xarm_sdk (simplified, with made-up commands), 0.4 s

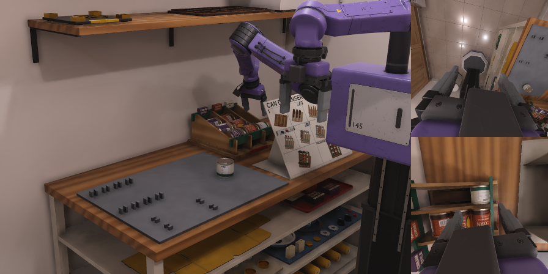R -154 -683 1040, -32 -5 -95, -11 99 -1, 82. L 488 -17 1289, 0 0 -100, 0 -100 0, 94. Base. Camera 1450 620 1599, -67 -67 -31, -71 70 1
right.set_servo_cartesian([-153.6, -682.7, 1040.0, -179.2, -18.9, -173.7])
right.set_gripper_position(744)
left.set_servo_cartesian([488.3, -17.0, 1288.7, -180.0, 0.0, 0.0])
left.set_gripper_position(850)
base.move(0.0, 0.0, 0.0)

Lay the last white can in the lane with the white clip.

right.set_servo_cartesian([-42.4, -633.7, 1043.6, -203.1, -2.1, -150.3])
left.set_servo_cartesian([489.1, -17.0, 1288.4, -180.0, 0.0, 0.0])
